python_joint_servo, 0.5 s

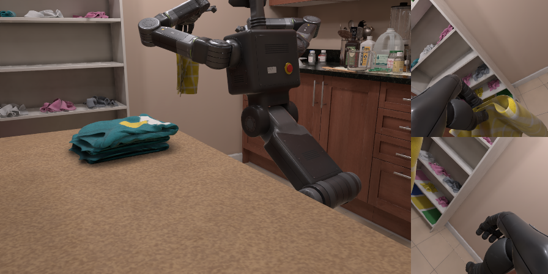R joints 145 64 -115 132 67 -61 67, 479 -202 1022, 30 5 -95, 94 17 31, 52, tips 15 14 124, 21 80 125, 4 80 126, -13 80 121, -28 83 110. L joints 115 26 -65 109 61 -106 72, 506 61 1107, 24 0 -97, -97 -1 -24, 0, tips 16 -38 125, 19 -53 126, 4 -53 125, -12 -47 121, -28 -49 109. Torso joints 184. Base. Camera -1085 1173 1122, 76 -59 -26, -62 -79 -1
right.servo_j([2.535, 1.111, -1.999, 2.305, 1.171, -1.073, 1.168])
right.gripper.move(0.052)
right.move_thumb(0.015, 0.014, 0.124)
right.move_index(0.021, 0.080, 0.125)
right.move_middle(0.004, 0.080, 0.126)
right.move_ring(-0.013, 0.080, 0.121)
right.move_little(-0.028, 0.083, 0.110)
left.servo_j([2.002, 0.451, -1.143, 1.907, 1.072, -1.854, 1.265])
left.gripper.move(0.000)
left.move_thumb(0.016, -0.038, 0.125)
left.move_index(0.019, -0.053, 0.126)
left.move_middle(0.004, -0.053, 0.125)
left.move_ring(-0.012, -0.047, 0.121)
left.move_little(-0.028, -0.049, 0.109)
torso.move(0.184)
base.move(0.000, 0.000, 0.000)

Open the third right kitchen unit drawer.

right.servo_j([2.538, 1.112, -1.998, 2.309, 1.171, -1.077, 1.170])
left.servo_j([2.004, 0.453, -1.140, 1.912, 1.074, -1.856, 1.267])
left.move_thumb(0.018, -0.064, 0.115)
left.move_index(0.019, -0.038, 0.120)
left.move_middle(0.004, -0.047, 0.122)
left.move_ring(-0.012, -0.045, 0.120)
base.move(0.108, -0.051, -0.183)
